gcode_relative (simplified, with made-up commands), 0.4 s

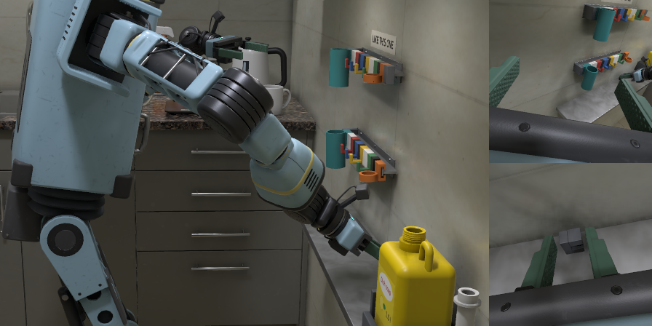R 514 -451 35, 80 -17 -57, -20 -98 1, 34. L 456 264 369, 59 -80 -7, -80 -59 -9, 110. Base. Camera -166 -1626 572, 30 92 -25, 95 -30 2

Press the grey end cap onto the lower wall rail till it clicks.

T1 G91 G1 X3.9 Y-0.9 Z-2.0
